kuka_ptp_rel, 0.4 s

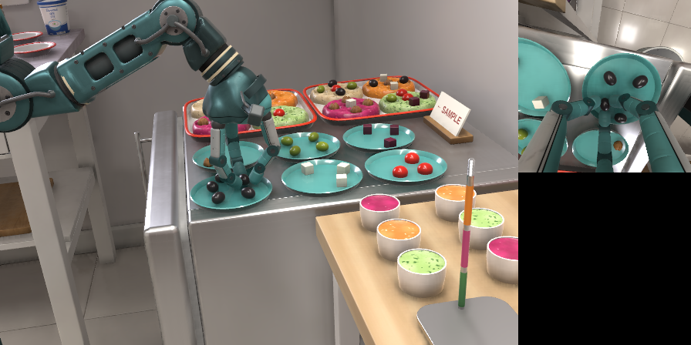R joints -10 4 111 -10 -76 -166, 457 51 872, 0 0 -100, -100 8 0, 15, tips 0 -15 153, 14 8 153, -14 8 153. Torso joints 727. Base. Camera 601 -752 1235, -14 90 -41, 99 11 -8

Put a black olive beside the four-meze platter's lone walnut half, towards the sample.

PTP_REL {A1 -4.38, A2 3.26, A3 2.63, A4 -1.47, A5 -6.62, A6 1.05}
GRIP(0.3)
